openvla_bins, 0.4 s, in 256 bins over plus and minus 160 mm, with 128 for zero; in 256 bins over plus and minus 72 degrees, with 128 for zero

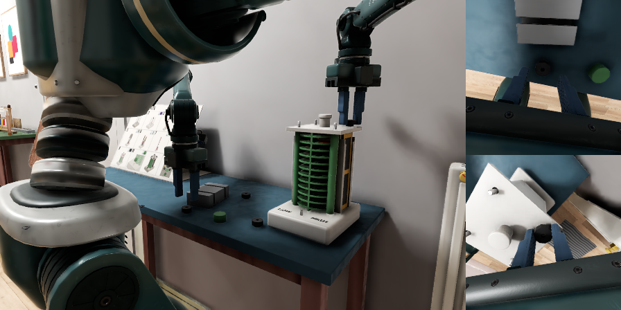R 269 -82 676, 0 98 18, 97 -5 25, 25. L -119 100 758, 0 98 17, 79 10 -60, 46. Base. Camera 285, 0 -98 -18

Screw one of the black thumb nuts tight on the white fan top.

128 127 128 128 128 128 94 128 128 128 128 128 128 107 128 128 128
